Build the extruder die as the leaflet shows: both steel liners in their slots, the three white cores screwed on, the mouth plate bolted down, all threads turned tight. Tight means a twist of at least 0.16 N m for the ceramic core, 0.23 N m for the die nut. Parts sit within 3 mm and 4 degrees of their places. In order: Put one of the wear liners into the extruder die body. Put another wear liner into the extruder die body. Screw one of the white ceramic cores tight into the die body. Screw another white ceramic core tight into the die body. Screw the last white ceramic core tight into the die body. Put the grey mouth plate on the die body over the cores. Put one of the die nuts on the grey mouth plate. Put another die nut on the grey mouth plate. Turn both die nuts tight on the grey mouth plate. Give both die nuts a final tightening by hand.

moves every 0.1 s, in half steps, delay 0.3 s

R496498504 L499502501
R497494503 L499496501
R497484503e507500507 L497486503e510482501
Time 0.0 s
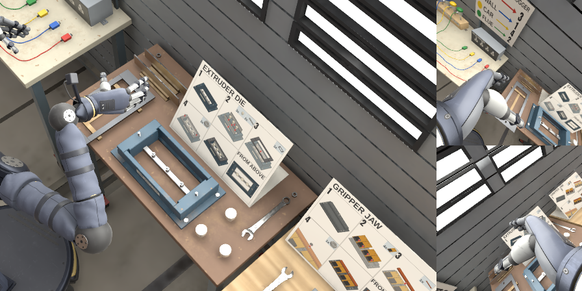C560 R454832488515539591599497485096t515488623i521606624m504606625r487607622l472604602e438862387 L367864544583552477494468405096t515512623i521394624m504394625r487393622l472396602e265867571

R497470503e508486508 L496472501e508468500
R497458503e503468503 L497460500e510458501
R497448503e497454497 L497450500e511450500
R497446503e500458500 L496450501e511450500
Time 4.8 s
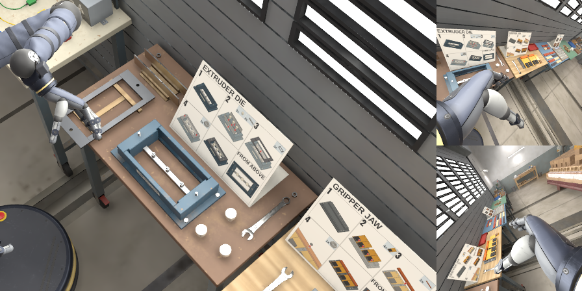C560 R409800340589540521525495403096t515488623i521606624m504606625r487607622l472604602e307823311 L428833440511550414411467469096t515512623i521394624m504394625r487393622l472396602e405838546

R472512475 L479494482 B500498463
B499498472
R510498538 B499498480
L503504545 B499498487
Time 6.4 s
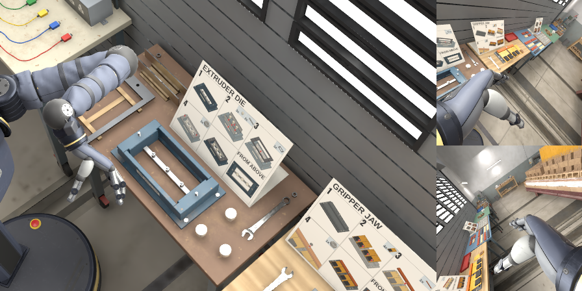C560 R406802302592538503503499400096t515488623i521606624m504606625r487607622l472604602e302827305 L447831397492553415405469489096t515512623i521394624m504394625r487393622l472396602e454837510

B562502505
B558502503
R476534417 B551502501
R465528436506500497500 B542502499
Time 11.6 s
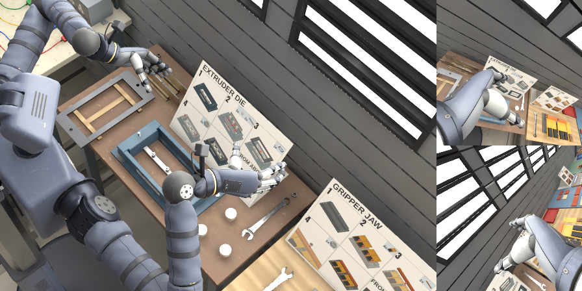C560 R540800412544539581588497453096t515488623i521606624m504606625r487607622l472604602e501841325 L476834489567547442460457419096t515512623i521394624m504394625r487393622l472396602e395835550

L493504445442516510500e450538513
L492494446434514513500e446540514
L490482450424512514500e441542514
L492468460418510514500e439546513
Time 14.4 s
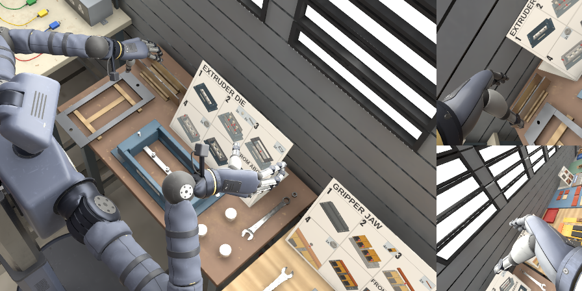C560 R540800412544539581588497453096t515488623i521606624m504606625r487607622l472604602e501841325 L457908557513597521408520466096t515512623i521394624m504394625r487393622l472396602e352873547

L482520493486488508500
L493512496
L501504496
hold
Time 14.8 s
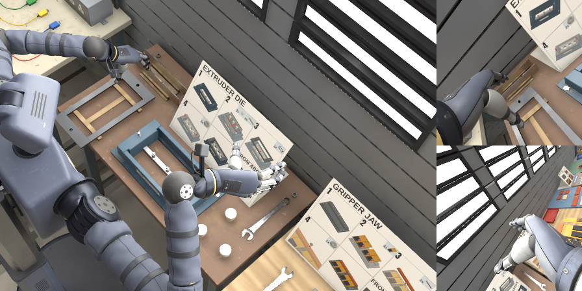C560 R540800412544539581588497453096t515488623i521606624m504606625r487607622l472604602e501841325 L448917554501600502415502448096t515512623i521394624m504394625r487393622l472396602e349873546

hold
hold
hold
hold
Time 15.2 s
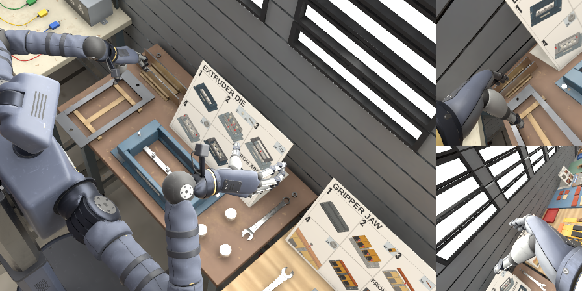C560 R540800412544539581588497453096t515488623i521606624m504606625r487607622l472604602e501841325 L448917554500600500415500447096t515512623i521394624m504394625r487393622l472396602e348873546

L504504496
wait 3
L514512508t500492501i500508501m500508500r500508500l500506503
L530524521t500489501i500512501m500512500r500512500l500509505
L547538535t500488501i500513501m500512500r500512500
L557546548t500488500i500511500m500512500r500512500l501506503
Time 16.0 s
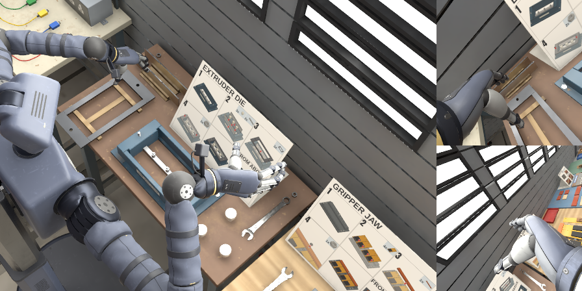C560 R540800412544539581588497453096t515488623i521606624m504606625r487607622l472604602e501841325 L448918553500600500415500447096t515512623i521394624m504394625r487393622l472396602e349873546

L562550551500500500500t500488500i500512500m500512500r500512500l501509503
L559548548t500487500i500511500m500512500r500512500l501510502
L547538538t500488500i500511500m500512500r500512500l500511501
L533526527t500489500i500512500m500512500r500512500l500512500
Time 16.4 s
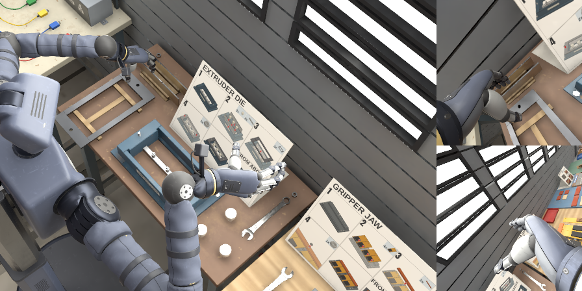C560 R540800412544539581588497453096t515488623i521606624m504606625r487607622l472604602e501841325 L458926563500600500415500447072t515497624i521411626m504409625r488409622l472405607e361880545

L518514513t500490500i500512500m500512500r500512500l500512500
Lt500491500i500506500m500511500r500511500l500512500
Lt500492500i500506500m500505500r500505500l500505500
L500502497t500497500m500504500r500503500l500505500
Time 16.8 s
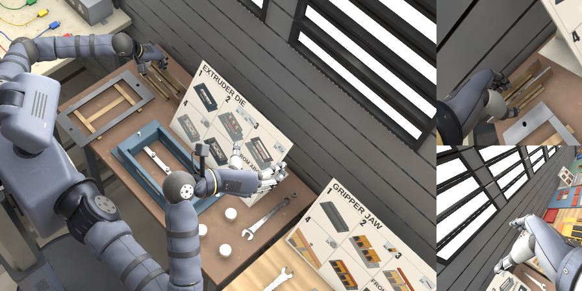C560 R540800413544539581588497453096t515488623i521606624m504606625r487607622l472604602e501841325 L467933570500600499415499447046t515484624i521423626m504423625r488423622l473419609e368882545

Li500501500m500501500l500502500
Lt500495499i500504499m500503499
L503508497t500497499i500502499m500501499
L503522497t500492498i500505499m500502499
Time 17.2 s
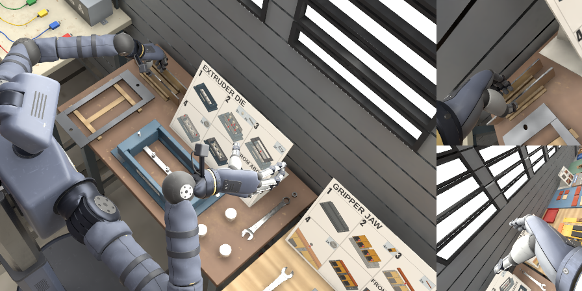C560 R540800412544539581588497453096t515488623i521606624m504606625r487607622l472604602e501841325 L467933571500600500415500447027t515474625i521432626m504432625r488432622l473429609e369883545

L503534494t500501501i500499501m500499501
L503540494t500502501i500498501m500499501
L503540497501502501500
L501536499
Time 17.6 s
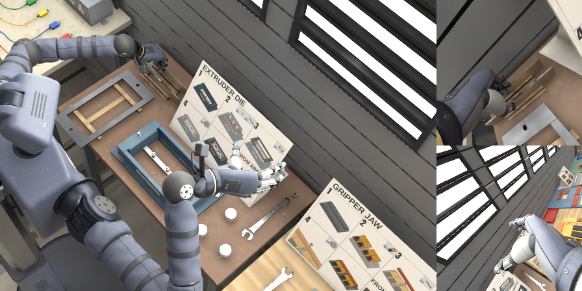C560 R540800412544539581588497453096t515488623i521606624m504606625r487607622l472604602e501841325 L467935571500600500415500447021t515471623i521436625m504435624r488433622l473431609e369884544

L501524496500500500500
hold
hold
L501502499t500496500i500506500m500504500r500504500l500504500
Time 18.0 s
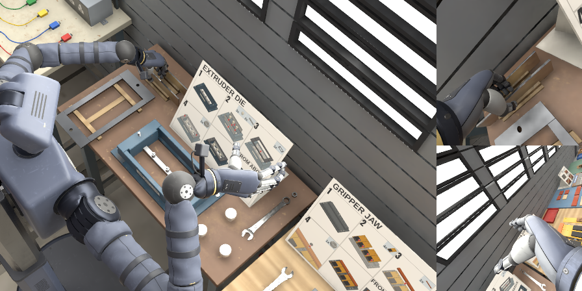C560 R540800412544539581588497453096t515488623i521606624m504606625r487607622l472604602e501841325 L468943571500600500415500448024t515472624i521434626m504434625r488433622l473431609e370887542

Lt500495500m500505500r500505500l500505500
Lt500495500i500507500m500505500r500505500l500505500
Lt500495500i500507500m500505500r500505500l500505500
Lt500496500i500507500m500505500r500505500l500505500
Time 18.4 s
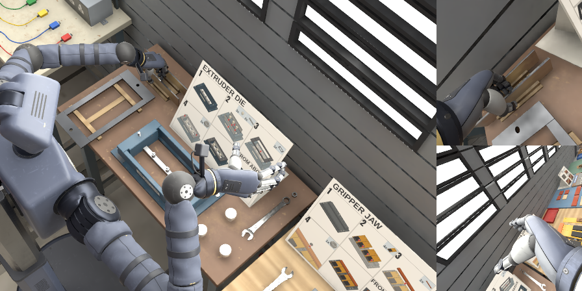C560 R540800412544539581588497453096t515488623i521606624m504606625r487607622l472604602e501841325 L468945571500600500415500448020t515471624i521436626m504436626r488435622l472433609e370887542

Lt500496500i500507500m500505500r500505500l500505500
Lt500495500i500502499m500506500r500505500l500505500
Lt499500500m500506500r500505500l500505500
Lt500499500i500502499m500503500r500506500l500506500
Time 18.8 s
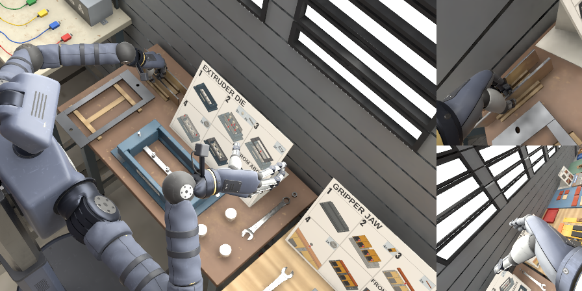C560 R540800412544539581588497453096t515488623i521606624m504606625r487607622l472604602e501841325 L468945571500600500415500448008t515466624i521443626m504441626r488440622l472438609e370887542

Lt501485495i499513497m500502498r500508500l500508500
Lt503471487i498520493m500505496
Lt505462479i498525488m501508494
Lr501506497
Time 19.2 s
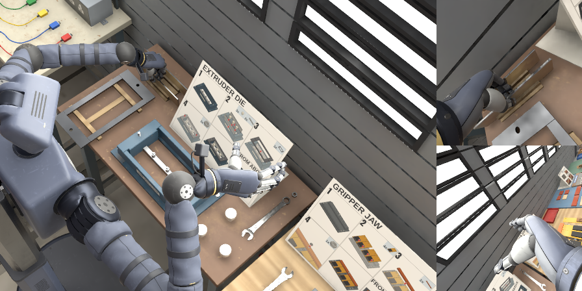C560 R540800412544539581588497453096t515488623i521606624m504606625r487607622l472604602e501841325 L468945571500600500415500448004t515465625i521444626m504447626r487446622l472445609e370887542

Lt504463480i497526487m501509496r502507496
Lt504464481i498527487r502508496
Lr501507497
hold
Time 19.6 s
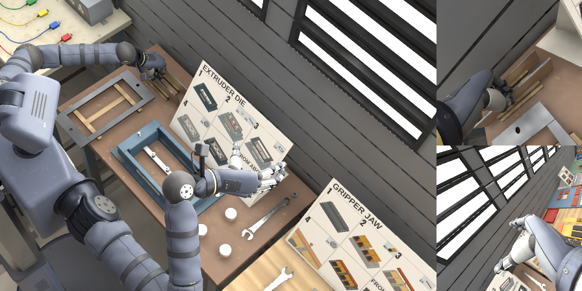C560 R540800413544539581588497453096t515488623i521606624m504606625r487607622l472604602e501841325 L468945571500600500415500448000t516461624i521445627m505447624r487451622l472451609e370887542

hold
L500478494
L499456496
L499434496
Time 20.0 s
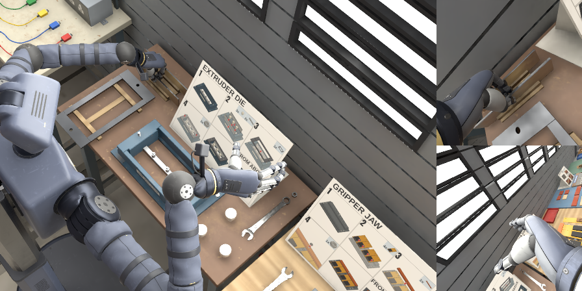C560 R540800413544539581588497453096t515488623i521606624m504606625r487607622l472604602e501841325 L468945571500600500415500448000t516461624i521446627m505448625r486451622l472451609e370887542

L493426487e475466517
L479434473e459466516
L463448460e443472508
L446468446500500503500e428476501
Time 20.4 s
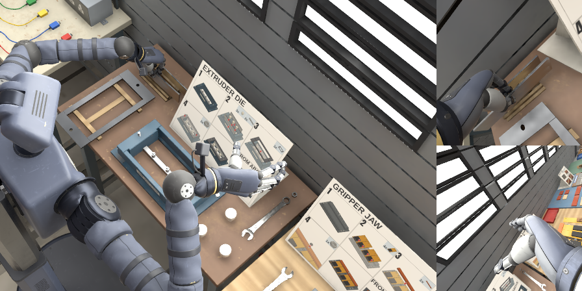C560 R540800413544539581588497453096t515488623i521606624m504606625r487607622l472604602e501841325 L467936570500600500415500448000t517461624i521445627m505448625r487453622l472451609e369885544

L439478436e424474497
L448484422501500501500e432480494
L465486414503500503500t502464480m500507496r502506497e452488494
L490490405e484500496
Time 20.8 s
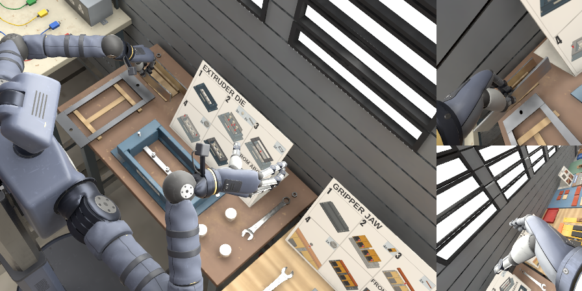C560 R540800413544539581588497453096t515488623i521606624m504606625r487607622l472604602e501841325 L457926561499600501415500448000t517461624i521445627m505448625r487453622l472451609e360879545

L516492402501500504500e513516496
L538494405e540528494
L551496412e554532492
L555494417501500501500e559532489
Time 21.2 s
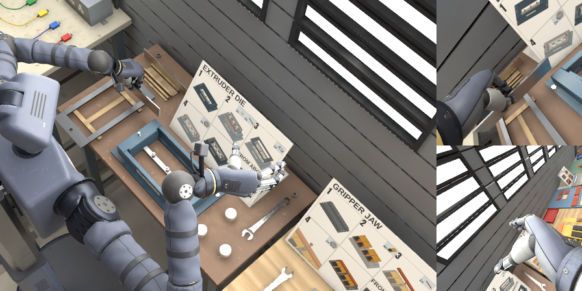C560 R540800413544539581588497453096t515488623i521606624m504606625r487607622l472604602e501841325 L451924543498600502415500447000t517461624i521445627m505448625r487453622l472451609e353879544

L555494417e564530484
L557494418501500501500e566526482
L557496418503500503500e568522477
L557494418e568518475
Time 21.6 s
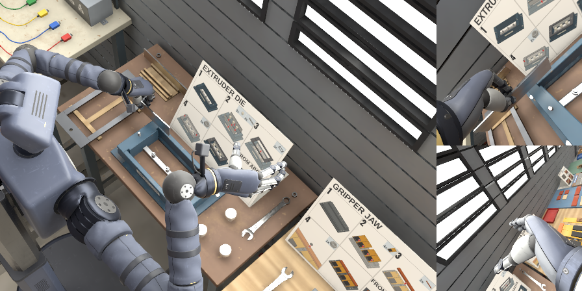C560 R540800413544539581588497453096t515488623i521606624m504606625r487607622l472604602e501841325 L461923525497600503415499447000t517461624i521445627m505448625r487453622l472451609e369888542

L557494418e565516472
L557494418501500501500e564512468
L554496421e561508465
L547498431501500501500e547506470
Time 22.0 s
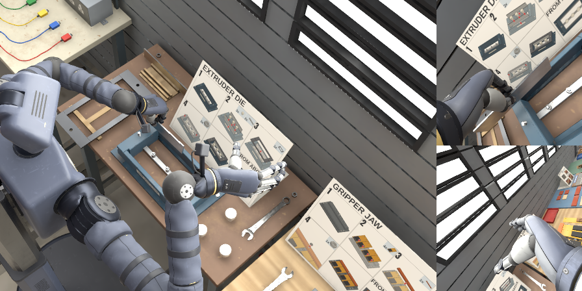C560 R540800413544539581588497453096t515488623i521606624m504606625r487607622l472604602e501841325 L473922507496600505415499447000t517461624i521445627m505448625r487453622l472451609e390894535

L538502445e533504476
L527510459t501464480i497528486r502507496e511506486
L517518475500500500500e494508497
L507514487e484504507
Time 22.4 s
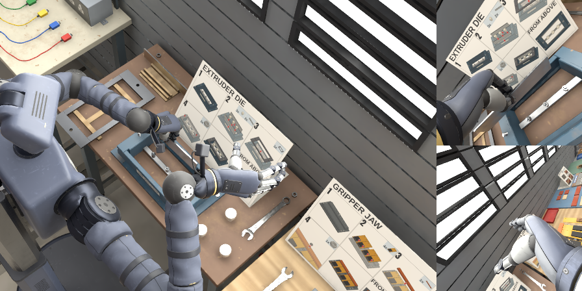C560 R540800412544539581588497453096t515488623i521606624m504606625r487607622l472604602e500841325 L484922492495600506415498447000t517461624i521445627m505448625r487453622l472451609e407896525

hold
hold
Lm500506497
hold
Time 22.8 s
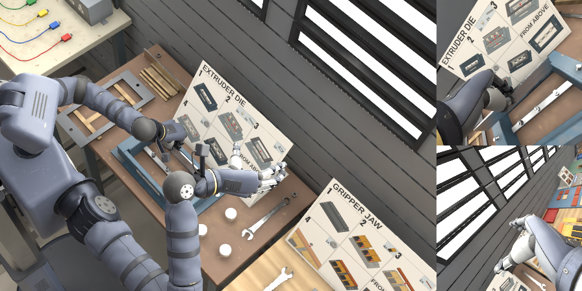C560 R540800413544539581588497453096t515488623i521606624m504606625r487607622l472604602e500841325 L487925488494600506415498447000t517461624i522446627m505448625r487453622l472451609e412898520

L503504497503502497500
L504510499504504493500
L506514500504506490500
L507514501504506490500
L507514504504506493500
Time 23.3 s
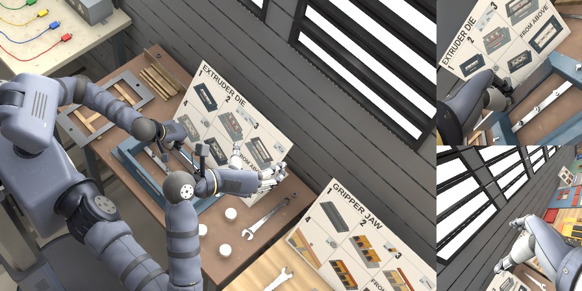C560 R540800413544539581588497453096t515488623i521606624m504606625r487607622l472604602e500841325 L487925488495600506415499447000t517461624i522445627m505448625r487453622l472451609e411898521

L511510506503504494500
L517504508
L520500511t500464481i496528486
L521498510
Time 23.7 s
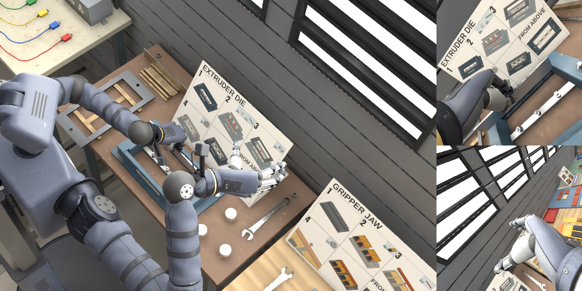C560 R540800413544539581588497453096t515488623i521606624m504606625r487607622l472604602e500841325 L489929489502600510413507451000t517461624i522446627m505448625r487453622l472451609e408899522

L521498504
L517498494
L513498487499500499500
L510502487497500497500
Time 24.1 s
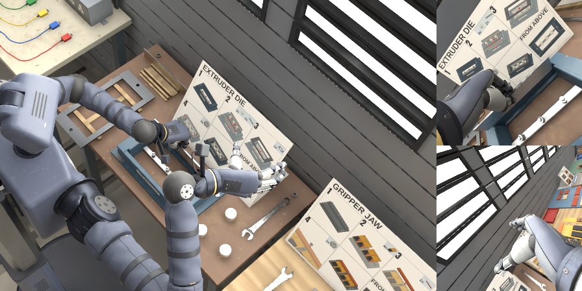C560 R540800413544539581588497453096t515488623i521606624m504606625r487607622l472604602e500841325 L492930491504599510413508452000t516461624i522446627m505448625r487453622l472451609e409898522

L506504492496500496500
L504508493494502494500m500505497r502509495
L503512494493500493500
L501514493494500494500
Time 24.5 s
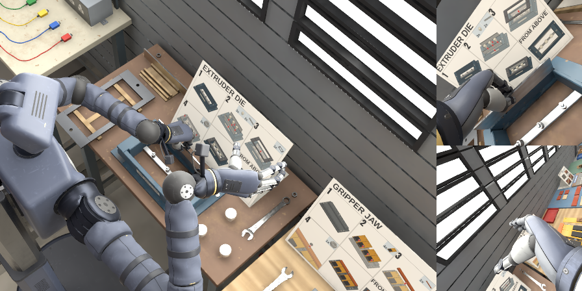C560 R540800413544539581588497453096t515488623i521606624m504606625r487607622l472604602e501841325 L495930490505600508413508452000t516462624i522446627m505448625r487452622l472451609e410899520

L501518493496500496500
L504518496
L503518494500502500500
L504518493e480500514
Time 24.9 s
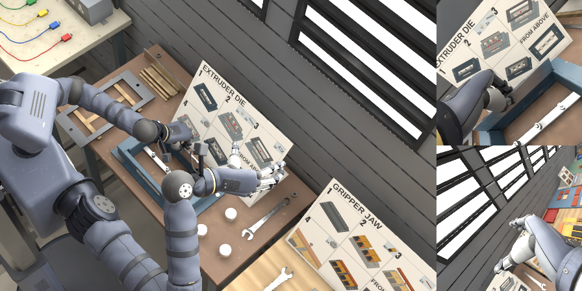C560 R539800413544539581588497453096t515488623i521606624m504606625r487607622l472604602e501841325 L494932490508600505413510451000t516462624i522446627m505448625r487453622l472451609e407900521

L504518493501500501500e480498514
L504510493
hold
hold
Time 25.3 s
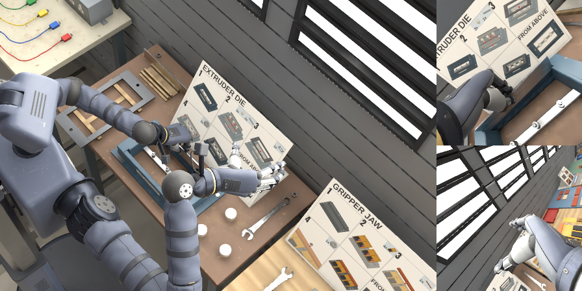C560 R540800413544539581588497453096t515488623i521606624m504606625r487607622l472604602e500841325 L494936491509600504413510451000t516462624i522446627m505448625r487453622l472451609e405901521

hold
L501498496m500504498r503509495
hold
hold
Lt501464480r502508496
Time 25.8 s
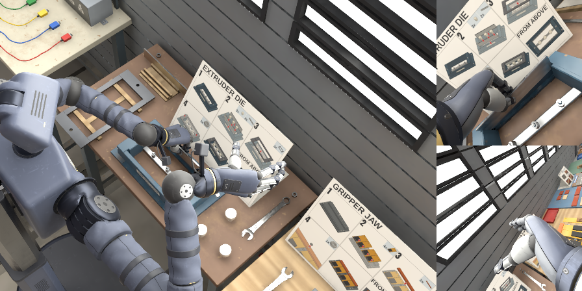C560 R540800413544539581588497453096t515488623i521606624m504606625r487607622l472604602e501841325 L494937491508600504413510451000t516462624i522446627m505448625r487453622l472451609e405901521

L500498497
hold
Li497528486r501507496
hold
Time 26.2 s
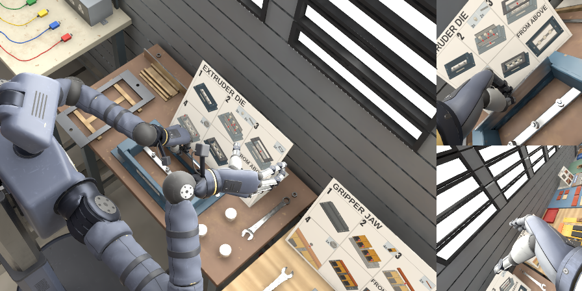C560 R540800413544539581588497453096t515488623i521606624m504606625r487607622l472604602e501841325 L494937491508600504413510451000t516462624i522446627m505448625r488453622l472451609e405901521

hold
L501502499t499481492i499515494m500502499r500504498
Lt500501500i501500500m500501500r500500501
Lt500502500i500499500m500499500r500499500l500498500
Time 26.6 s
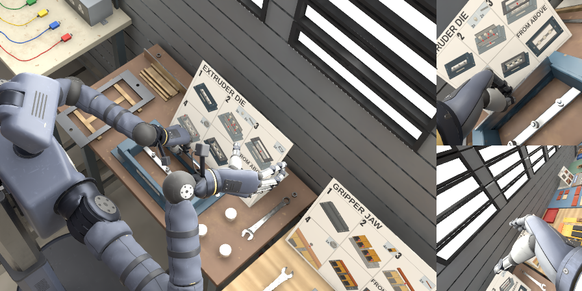C560 R540800413544539581588497453096t515488623i521606624m504606625r487607622l472604602e501841325 L494937491509600504413510451000t516461624i521446627m504448625r489452622l472451609e405901521

Lt500502500i499497500m500497500r500497500l500497500
Lt500502500i500495500m500495500r501496500l499495500
Lt499508500i500488500m500489500r501488500l499486500
Lt499506500i500490499r500490500l500486500
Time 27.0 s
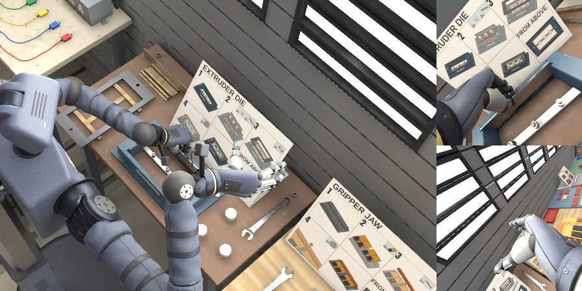C560 R540800412544539581588497453096t515488623i521606624m504606625r487607622l472604602e501841325 L494937491509600504413510451003t516464624i521445627m504447625r489451622l472449609e405901521

Li499495499r499488500
Li500500499l501495500
Lr499496500
hold
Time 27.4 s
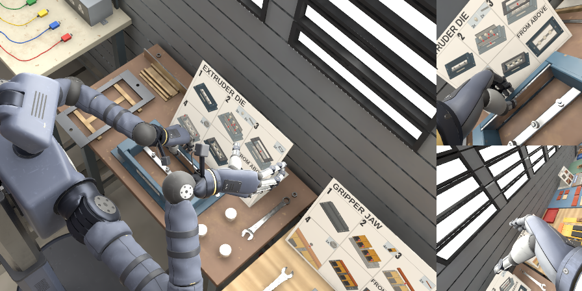C560 R540800413544539581588497453096t515488623i521606624m504606625r487607622l472604602e501841325 L494937491509600504413510451019t515470624i521435626m504437625r489441622l471436609e405901521

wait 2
L503478497
L503454503t500502500i500498500m500498501r500498500l500498500
L489456531
L469474565500500503500
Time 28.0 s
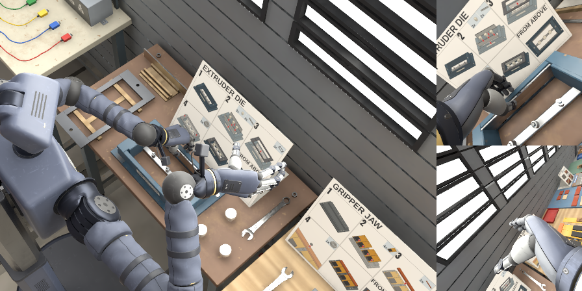C560 R540800412544539581588497453096t515488623i521606624m504606625r487607622l472604602e501841325 L494937491508600504413509451020t515471624i521435626m504436625r488435622l472434609e405901521

L458488593499498504500e414470569
L453498606e400466569
L450506609497498503500e392466562
L450508606
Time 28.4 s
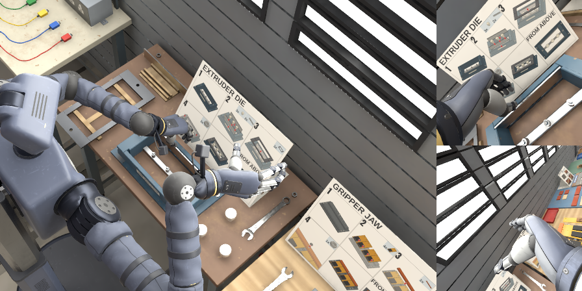C560 R540800412544539581588497453096t515488623i521606624m504606625r487607622l472604602e501841325 L491929498508600505413509451023t515472624i521434626m504434626r488434622l472432609e402898527

L450506606499498504500
L450508606
L455508610499498504500
L462508615499498504500
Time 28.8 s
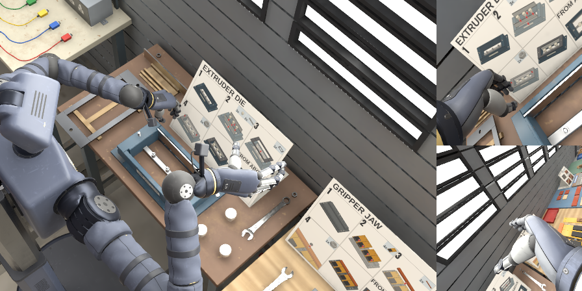C560 R540800413544539581588497453096t515488623i521606624m504606625r487607622l472604602e501841325 L480929522506600503414507450024t515473624i521433626m504434626r488433622l472432609e384892538

L479510617499498504500e449458520
L497512616e477466517
L525514610497498503500e511480511
L545514602
